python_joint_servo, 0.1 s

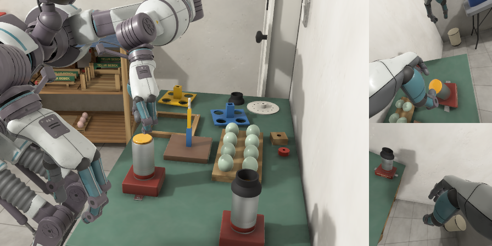R joints 117 106 -63 114 -98 74 -150, 534 -660 234, 0 0 -100, 94 -34 0, 56, tips 21 20 153, 30 96 155, 6 96 155. L joints 138 12 -87 114 76 -63 49, 544 -277 185, 0 -1 -100, -50 86 -1, 32, tips 24 -22 136, 24 -94 138, 9 -54 93. Torso joints 288. Camera 812 -1173 660, -15 88 -45, 98 18 1
right.servo_j([2.043, 1.855, -1.092, 1.998, -1.713, 1.295, -2.613])
right.gripper.move(0.056)
right.move_thumb(0.021, 0.020, 0.153)
right.move_index(0.030, 0.096, 0.155)
right.move_middle(0.006, 0.096, 0.155)
left.servo_j([2.415, 0.208, -1.527, 1.981, 1.332, -1.096, 0.852])
left.gripper.move(0.032)
left.move_thumb(0.024, -0.022, 0.136)
left.move_index(0.024, -0.094, 0.138)
left.move_middle(0.009, -0.054, 0.093)
torso.move(0.288)

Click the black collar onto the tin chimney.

right.move_middle(0.006, 0.097, 0.155)
left.servo_j([2.417, 0.208, -1.523, 1.980, 1.337, -1.098, 0.849])
left.move_index(0.024, -0.094, 0.137)
left.move_middle(0.009, -0.055, 0.092)
